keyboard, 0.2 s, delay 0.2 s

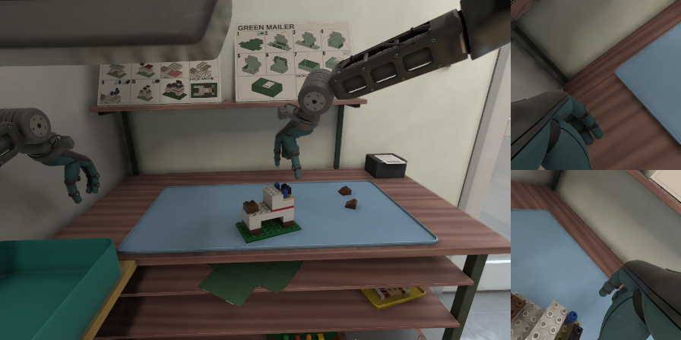R 77 227 644, 0 100 -1, -37 1 93, 69, tips 15 -10 124, 15 104 124, 7 44 74, -10 40 66. L -455 272 614, 0 100 0, 2 0 -100, 43, tips 15 -18 124, 24 -76 125, 7 -76 125, -10 -40 66. Base. Camera 399, -1 34 94, 100 3 0

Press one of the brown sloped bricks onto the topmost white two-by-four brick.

R> r2 x17 thumb 0 9 1 index 0 -13 -5 L> x1
